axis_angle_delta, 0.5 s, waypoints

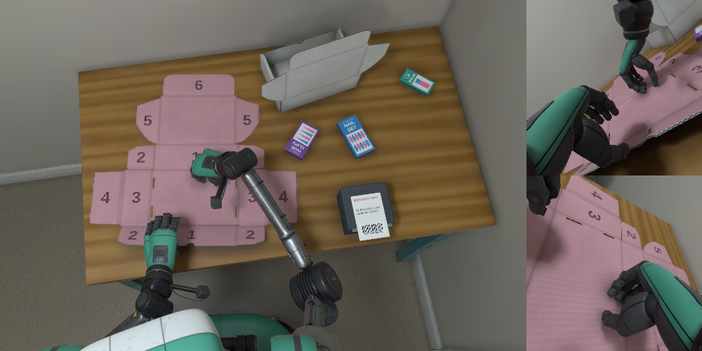R 546 -26 819, -2 -6 -100, 43 90 -6, 23, tips 15 28 124, 21 66 126, 4 66 125, -12 66 122, -28 69 109. L 394 58 872, 46 -1 -89, -89 3 -46, 46, tips 14 -16 124, 21 -77 125, 4 -77 125, -12 -77 122, -27 -79 109. Base. Camera 127 -153 2111, 31 -1 -95, -5 -100 0

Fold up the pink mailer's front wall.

right position: -0.5 -0.4 -2.3; rotation: -0.72 0.66 0.19 3.0; gripper: 2.7; thumb: 0.0 0.0 0.0; index: 0.2 0.7 0.1; middle: 0.0 0.0 0.0; ring: 0.0 0.0 0.0; little: 0.0 0.0 0.0
left position: 1.6 0.0 0.8; rotation: -0.06 -0.96 0.26 0.9; gripper: 3.5; thumb: 0.2 -0.7 -0.1; index: 0.0 0.0 0.0; middle: 0.0 0.0 0.0; ring: 0.0 0.0 0.0
base: 0.0 0.0 0.0
